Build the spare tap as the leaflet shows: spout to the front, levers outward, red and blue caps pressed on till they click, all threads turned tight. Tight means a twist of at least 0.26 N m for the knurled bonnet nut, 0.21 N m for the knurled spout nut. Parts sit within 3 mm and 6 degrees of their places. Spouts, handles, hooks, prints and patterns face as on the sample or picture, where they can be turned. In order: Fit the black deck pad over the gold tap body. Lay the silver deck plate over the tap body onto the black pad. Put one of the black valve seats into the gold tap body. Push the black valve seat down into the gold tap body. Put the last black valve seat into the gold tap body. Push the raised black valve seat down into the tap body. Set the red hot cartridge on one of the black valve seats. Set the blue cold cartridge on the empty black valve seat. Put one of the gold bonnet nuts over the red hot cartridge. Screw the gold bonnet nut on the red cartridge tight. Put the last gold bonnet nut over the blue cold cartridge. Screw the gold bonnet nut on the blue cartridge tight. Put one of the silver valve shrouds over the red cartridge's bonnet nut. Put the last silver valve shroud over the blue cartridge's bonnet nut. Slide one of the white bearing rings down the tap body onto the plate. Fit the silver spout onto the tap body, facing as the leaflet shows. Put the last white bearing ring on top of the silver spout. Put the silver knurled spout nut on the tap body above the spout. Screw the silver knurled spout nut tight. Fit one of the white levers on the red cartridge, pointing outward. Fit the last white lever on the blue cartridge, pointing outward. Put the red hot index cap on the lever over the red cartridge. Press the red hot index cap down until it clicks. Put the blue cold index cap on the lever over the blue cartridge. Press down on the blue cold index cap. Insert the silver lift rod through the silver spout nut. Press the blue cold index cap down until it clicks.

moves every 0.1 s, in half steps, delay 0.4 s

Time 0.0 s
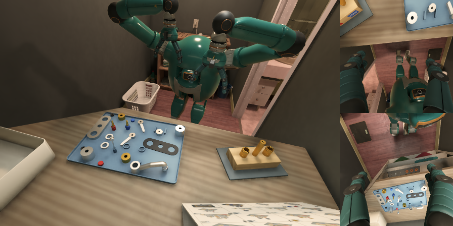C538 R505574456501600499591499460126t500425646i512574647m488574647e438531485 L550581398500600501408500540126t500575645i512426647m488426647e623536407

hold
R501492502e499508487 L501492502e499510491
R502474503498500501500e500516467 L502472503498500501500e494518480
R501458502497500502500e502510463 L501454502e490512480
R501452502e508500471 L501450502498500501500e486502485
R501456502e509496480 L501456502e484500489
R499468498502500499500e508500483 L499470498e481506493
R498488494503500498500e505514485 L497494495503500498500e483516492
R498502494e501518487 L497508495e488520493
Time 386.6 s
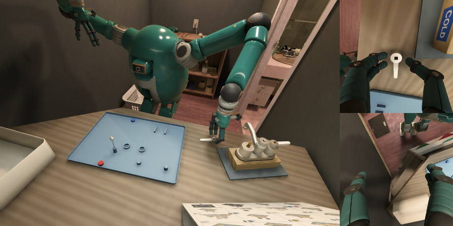C538 R397563468501600499583498444126t500425646i512574647m488574647e355535522 L564633370500600500506500400039t500529645i512473646m488473647e592526420

Lt500496500i500504500m500504500
Lt500495500
Lt500495500i500505500m500504500
Lt500495500i500505500m500504500
Lt500495500m500504500
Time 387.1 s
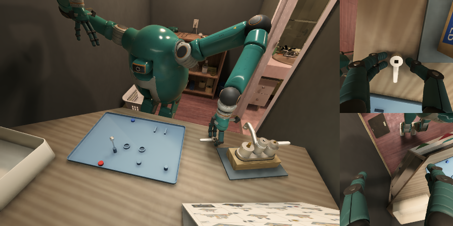C538 R397563468501600499583498444126t500425646i512574647m488574647e355535522 L564636370500600500507500400039t500529645i512473646m488473646e592527419

Lt500495500i500504500m500504500
Lt500495500i500504500m500504500
Lt500495500i500504500m500504500
Lt500500499i500499500m500504500
Lt500495498i500503499m500503499
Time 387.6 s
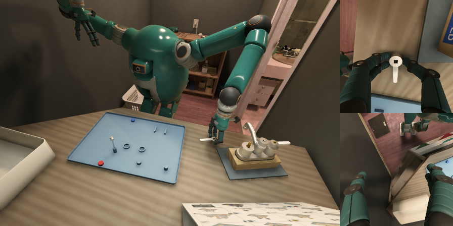C538 R397563468501600499583498444126t500425646i512574647m488574647e355535522 L564636370500600500507500400025t500521645i512479646m488478646e592527419

Lt500487495i500510497m500508497
Lt500479491i500516494m500514495
Lt500479491i500516494m500515495
L502496499i500517494m500516494
L499492498
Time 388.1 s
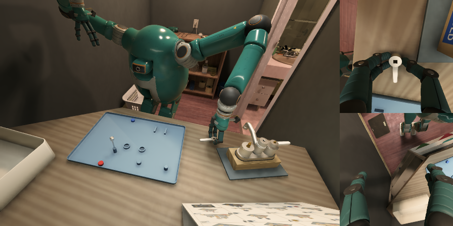C538 R397563468501600499583498444126t500425646i512574647m488574647e355535522 L564636370500600500507500400021t500519645i512480646m488481646e592527419

L492484498499504506500
L483478496500510512500
L474486493501518521500
L463498490503522527500
L457504489502524529500
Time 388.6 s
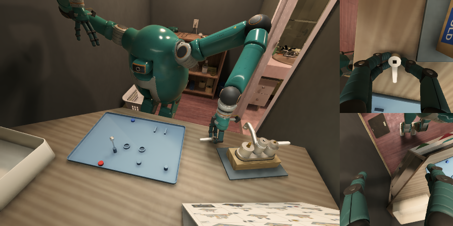C538 R397563468501600499583498444126t500425646i512574647m488574647e355535522 L564635370500600500507500400018t500516645i512481646m488481646e592527419

L459504488501524528500
L463504490501518521500
L467502493501512513500
L481502496500506507500
hold
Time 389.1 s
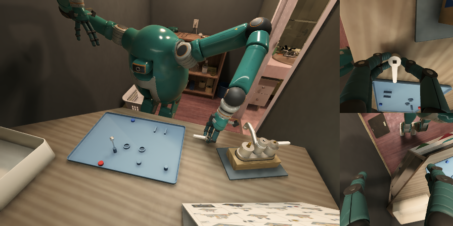C538 R397563468501600499583498444126t500425646i512574647m488574647e355535522 L555633368478597503488501401018t500516645i512481646m488481646e594529420

hold
hold
hold
L485500503500502500500
L470500505502504499500
L461500506502506499500
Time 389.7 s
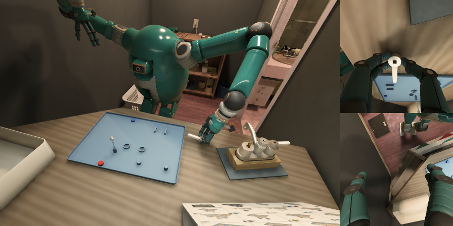C538 R397562468501600499583498444126t500425646i512574647m488574647e355535522 L549633367470595506481500402018t500516645i512481646m488481646e594532417

L460500504502506499500
L458502505
L459504507503502501500
L467508504
L478512502t500485494i500513496m500513496
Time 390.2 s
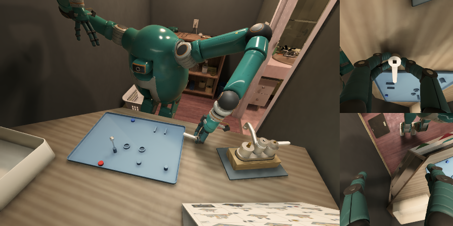C538 R397563468501600499583498444126t500425646i512574647m488574647e355535522 L543633368471595507478501403018t500516645i512481646m488481646e594533415

L489508502t500495498i500504499m500504499
Lt500501500i500499500m500499500
Lt500502500i500498500m500498500
Lt500502500i500496500m500496500
Lt500503500i500495501m500496500
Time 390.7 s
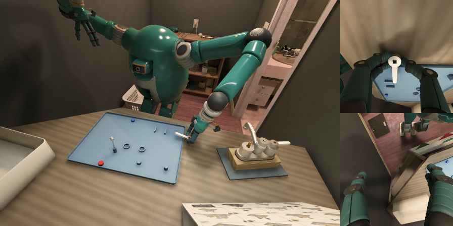C538 R397562468501600499583498444126t500425646i512574647m488574647e355535522 L534635369471595509476502403019t500517645i512481646m488481646e592537410

Lt500508500i500492501m500494500
Lt500507500i500491501m500497500
Li500490501
Lt500501500i500491501
hold
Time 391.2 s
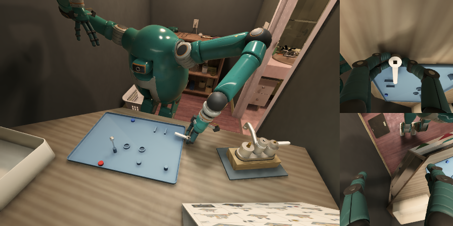C538 R397563468501600499583498444126t500425646i512574647m488574647e355535522 L534635369471595509476502403026t500521645i512480646m488477646e592537410

Li500494501
hold
Li500495502
Li500496502
L501500502
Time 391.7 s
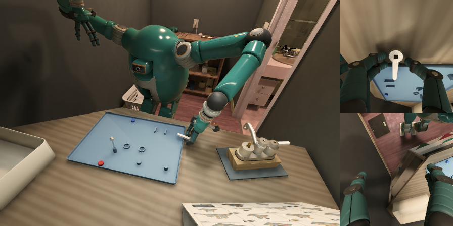C538 R397563468501600499583498444126t500425646i512574647m488574647e355535522 L534635369471595509476502403037t500527645i512472646m488474646e592537410

L503488501
L502476499499502498500i500497501
L499472498498508497500i500503500
L498476501500516493500t500496500i500506499m500504500
L497480499502524489500t500495500i500507499
L496484498500532486500t500495500i500507499m500504500
L493486500500534486500i500506499m500503500
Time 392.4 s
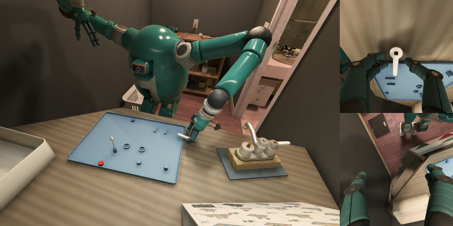C538 R397562468501600499583498444126t500425646i512574647m488574647e355535522 L534632369472595509475502403038t500527645i512469648m488474646e592536411

L491486501501536483500t500499500i500501500m500501500
L488488500501536483500t500496499i500503499m500503499
L487490501502534485500t500499500i500501500m500501500
L485492503502534485500t500496499i500503499m500502499
L483494504501534483500t500502501i500502501m500500501
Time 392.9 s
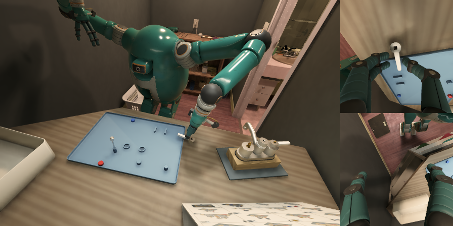C538 R397562468501600499583498444126t500425646i512574647m488574647e355535522 L533627369486598515451507413026t500521645i512478646m488479646e591538408

L482496505501534483500
L482496505502534485500
L483496506502536485500t500501500e474520467
L484496505502536485500
L483496504501534483500
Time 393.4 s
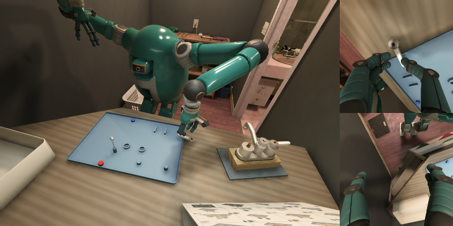C538 R397562468501600499583498444126t500425646i512574647m488574647e355535522 L530624370507598517427517434022t500519645i512480646m488480646e587545399

L483498506501534483500
L482498505500534486500
L484498505502534485500
L484500505501534483500
L483502506501536483500
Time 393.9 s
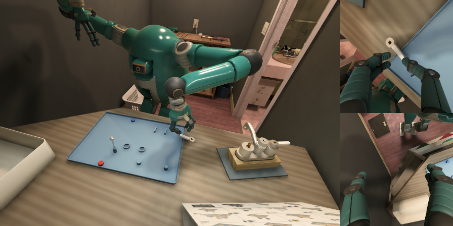C538 R397563468501600499583498444126t500425646i512574647m488574647e355535522 L526623371527595513413530462024t500521646i512480647m488480647e580551390

L484506505502536485500
L486510504502534485500
L491514504500534486500e465506482
L493516504500534486500e469494484
L497516502501528487500e471492488
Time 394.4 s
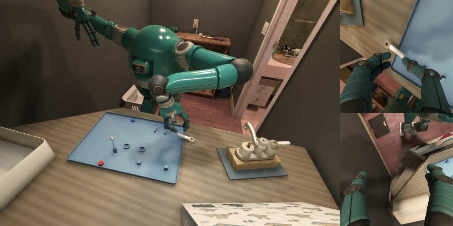C538 R397563468501600499583498444126t500425646i512574647m488574647e355535522 L522623372544590502410544492024t500521646i512480647m488480647e571557382

L499522503501518490500e477494491
L500524500500510496500e487494494
L500528500e492504495
L500518500e496506498
hold
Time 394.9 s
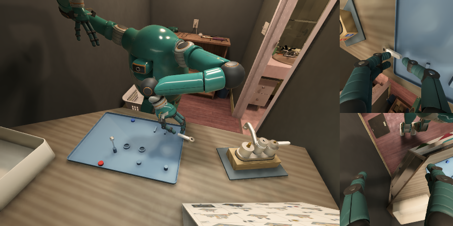C538 R397562468501600499583498444126t500425646i512574647m488574647e355535522 L520627373554583488419555518024t500521646i512480647m488480647e562559377

hold
hold
hold
L506504498
L511506498
L515504497
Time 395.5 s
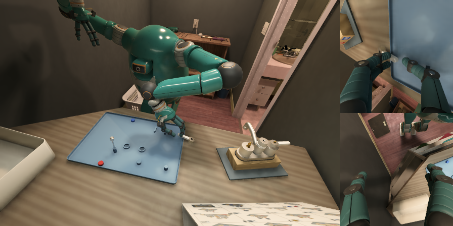C538 R397562468501600499583498444126t500425646i512574647m488574647e355535522 L520631373554583486420556520024t500521646i512480647m488480647e560559376

L515502497
L515502497
L516500495
L516500495
L514500496
L509498499
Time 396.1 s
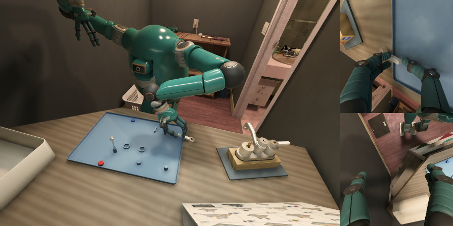C538 R397563468501600499583498444126t500425646i512574647m488574647e355535522 L523632372554583486420556520024t500521646i512480647m488480647e562559377

L503496501
hold
hold
Lt500496500i500505500m500505500
Lt500495500i500506500
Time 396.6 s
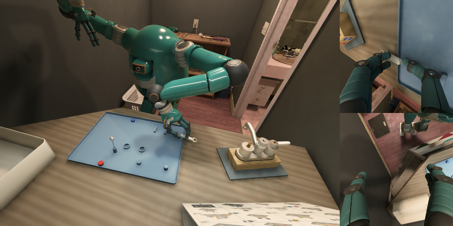C538 R397563468501600499583498444126t500425646i512574647m488574647e355535522 L527632371554583487420556520024t500521645i512480647m488480647e565558379

Lt500495500i500506500m500506500
Lt500495500i500506500m500506500
Lt500495500i500506500m500506500
Lt500495500i500506500m500506500
Lt500495500i500507500m500506500
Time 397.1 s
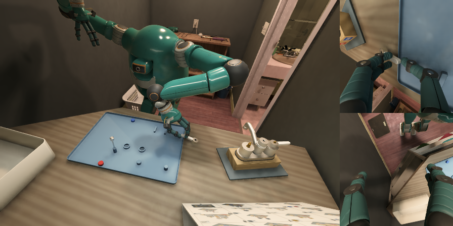C538 R397563468501600499583498444126t500425646i512574647m488574647e355535522 L527632371554583486420556520016t500518646i512485647m488484647e565558379

Lt500495500i500506499m500506500
Lt500495500
L502496499t500499499m500502499
L503494498t500496498i500504498m500504498
L502494499t500493496i500506497m500506497
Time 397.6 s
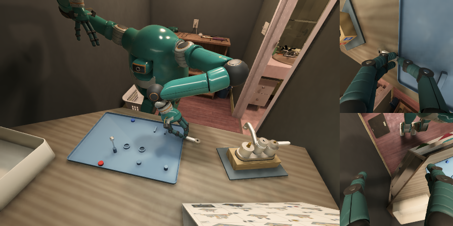C538 R397563468501600499583498444126t500425646i512574647m488574647e355535522 L527632371554583486420556520001t500510646i512493647m488492647e565558379

Lt500492496i500506497m500507497
Lt500496499i500503499m500504499
Lt500499500i500501500m500501500
hold
hold
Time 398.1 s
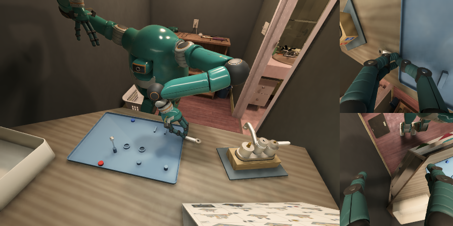C538 R397562468501600499583498444126t500425646i512574647m488574647e355535522 L527631371554583486420556520000t500506644i512497646m488497646e566557379

L501492502500498500500
L501484502498496501500t500502500i500498500m500497500
L500482500489486502500t500507501i500492501m500491501
L500488500482474502500t500510501i500487501m500487501
L502490499478470502500t500509500
L503490498478470502500t500506500i500493500
L505492497478470502500m500497500
L508496497478468502500
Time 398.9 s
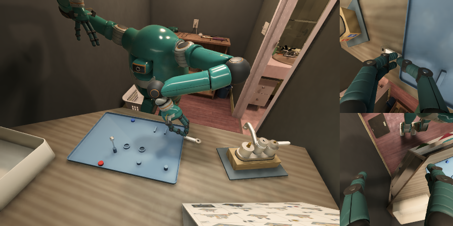C538 R397562468501600499583498444126t500425646i512574647m488574647e355535522 L527628371555583486418556511001t500510645i512493646m488492646e567556380

L508500497478468502500
L508502497478470502500
L509502496478470502500
L509502496478470502500
L508504497478470502500
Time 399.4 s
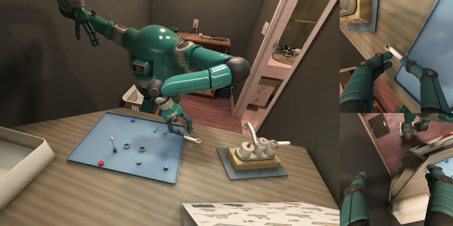C538 R397563468501600499583498444126t500425646i512574647m488574647e355535522 L528626371557581485419553475017t500518645i512484647m488484647e567556380

L508504497478470502500
L508504497478470502500e500496500
L508506497479470504500
L505508497481474503500
L503510498487480501500
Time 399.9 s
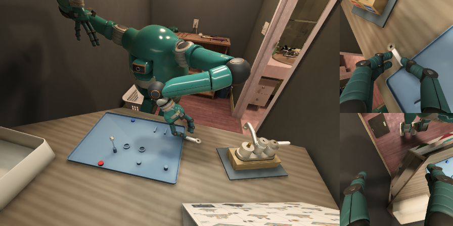C538 R397563468501600499583498444126t500425646i512574647m488574647e355535522 L531627370560579485430542443017t500518645i512484647m488483647e567557380

L502506499493488500500
hold
hold
hold
hold
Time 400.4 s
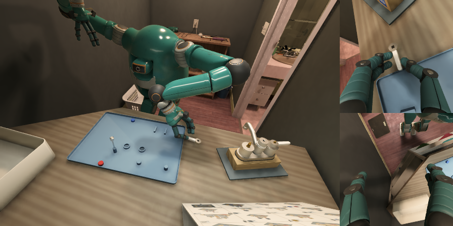C538 R397563468501600499583498444126t500425646i512574647m488574647e355535522 L532628369561578486445530422017t500518645i512484647m488483647e567557380

L498512501
L498522504
L499524503
L498520501
hold
L500504500
Lt500496500i500504500m500505500
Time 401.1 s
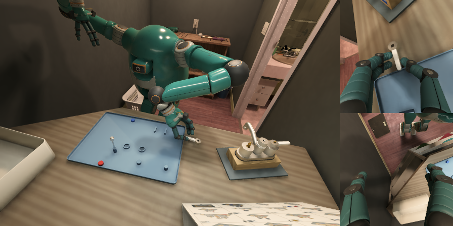C538 R397563468501600499583498444126t500425646i512574647m488574647e355535522 L532631370562577487446529421017t500518645i512484647m488483647e566559379

Li500505500m500506500
Lt500496501i500505500m500506500
Lt500496501i500505500m500506500
Lt500495500i500505500m500506500
Lt500498499i500502499m500502499
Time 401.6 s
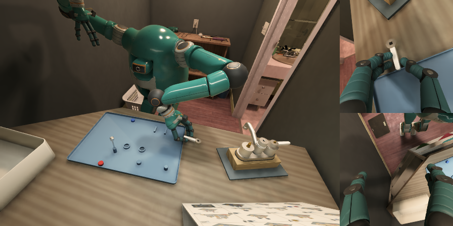C538 R397562468501600499583498444126t500425646i512574647m488574647e355535522 L532633370562578486446529421015t500517645i512484647m488484647e566560379

Lt500495498i500504498m500504498
Lt500493496i500506497m500506497
hold
L500496500t500492497i500506498m500507497
L500494500499502503500
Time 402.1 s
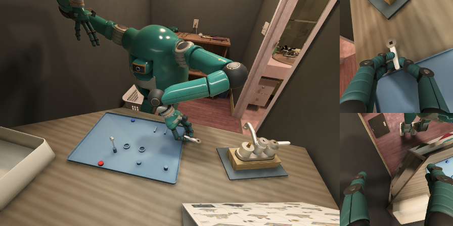C538 R397563468501600499583498444126t500425646i512574647m488574647e355535522 L532633370562577486446529421007t500513646i512489648m488490648e566560379

L500490500t500493498
L500486500500500504500
L502484499503500508500
L502482499503500512500
L502480499503500515500i500499500m500509496
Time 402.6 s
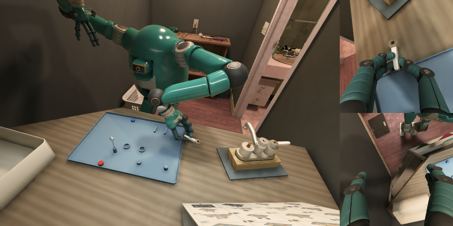C538 R397563468501600499583498444126t500425646i512574647m488574647e355535522 L532633370561578486445529421005t500512645i512490647m488490647e566559379

L503482501504500517500t500496498i500501500m500508497
L503484501504500517500t500498499i500499501m500506498
L502486499504500514500i500499500
hold
hold
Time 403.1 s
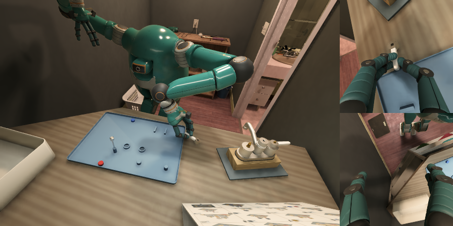C538 R397562468501600499583498444126t500425646i512574647m488574647e355535522 L532629370554583487443525422002t500511645i512494645m488490647e571555382

L500500500
hold
hold
hold
hold
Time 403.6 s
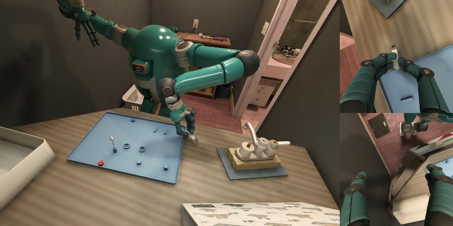C538 R397563468501600499583498444126t500425646i512574647m488574647e355535522 L532626369546588490440522423004t500512646i512493645m488490647e576551386

L503502501
hold
hold
hold
L500490500503500512500
L502480499505500523500
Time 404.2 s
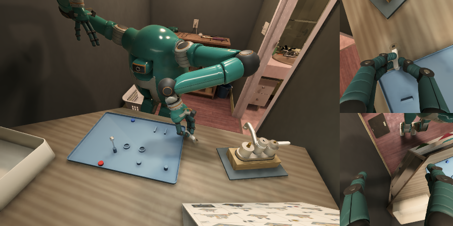C538 R397563468501600499583498444126t500425646i512574647m488574647e355535522 L533626370546588490441522423004t500512646i512493645m488490647e576551387

L503472498506500527500
L502470496506500527500
L500468496506500527500
L498470497506500527500
L492476495506500527500
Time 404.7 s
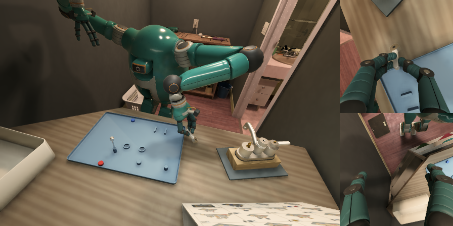C538 R397562468501600499583498444126t500425646i512574647m488574647e355535522 L533624370536593492439517423004t500512646i512493645m488490647e580548391

L485484495506500527500
L478492495507500526500
L473498496507500526500
L473502496506500527500
L476504496506500527500
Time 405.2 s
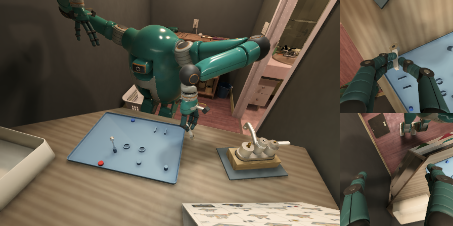C538 R397563468501600499583498444126t500425646i512574647m488574647e355535522 L531616369511599497436505423004t500512646i512493645m488490647e589542403

L478508495506500527500
L481516496506500527500
L489520498507502526500
L499518498506502525500
L502510499503500515500
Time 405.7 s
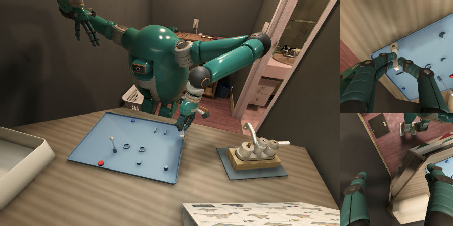C538 R397563468501600499583498444126t500425646i512574647m488574647e355535522 L523616367485599503436493423004t500512646i512493645m488490647e592540407

hold
hold
hold
hold
L494500502502500511500
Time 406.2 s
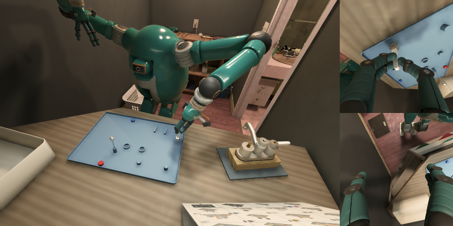C538 R397562468501600499583498444126t500425646i512574647m488574647e355535522 L521620367466594508438484423004t500512646i512493645m488490647e593539409

L485500503503500519500
L481502503505500523500
L478502502505500523500
L476502503505500523500
L474502505505500523500
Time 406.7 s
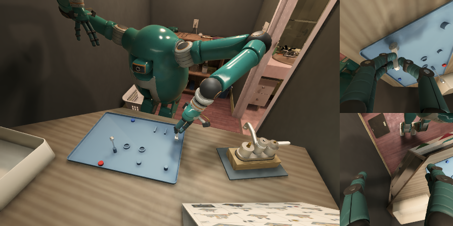C538 R397563468501600499583498444126t500425646i512574647m488574647e355535522 L520620367462592508439482423004t500512646i512493645m488490647e594539410

L474504505505500523500
L476506503505500523500
L476508503505500523500
L478508502505500523500
L481508503505500523500
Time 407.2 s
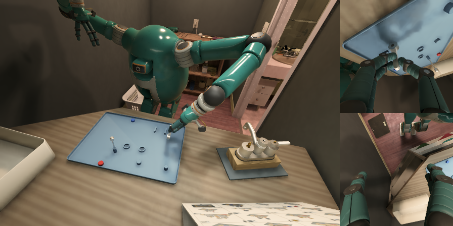C538 R397563468501600499583498444126t500425646i512574647m488574647e355535522 L513620368443581512444473422004t500512646i512493645m488490647e594540409

L485508503506500520500
L494510499503500512500
L504510500
L512512500499500498500
L515512497498500494500
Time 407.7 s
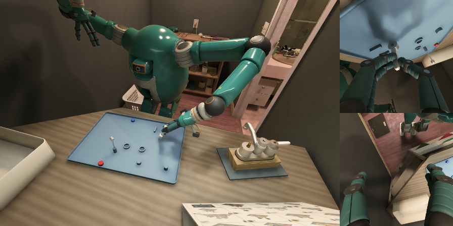C538 R397563468501600499583498444126t500425646i512574647m488574647e355535522 L506622369427567516451466420004t500512646i512493645m488490647e593543406

L517512496499500491500
L517512496499500491500t500495499i500501500m500506498
L515512497498500489500t500496499
L515512497496500486500t500497499i500500501m500505498
L515514497496500486500i500499500
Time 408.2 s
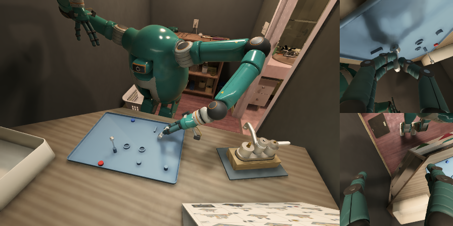C538 R397563468501600499583498444126t500425646i512574647m488574647e355535522 L509624368426566516451465420004t500512646i512493645m488490647e592543405

L512514497497500485500
L509514496497500485500
L508514497497500488500
L509514499498500489500
L507512500498500489500
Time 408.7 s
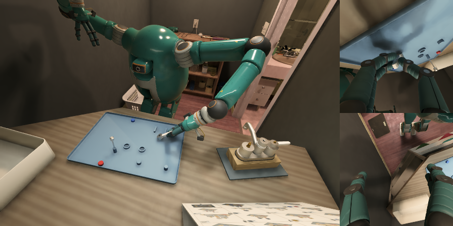C538 R397563468501600499583498444126t500425646i512574647m488574647e355535522 L513628368434574514448469421004t500512646i512493646m488490647e592543406

L504510500497500492500
L502508499498500494500
L502504499
hold
hold
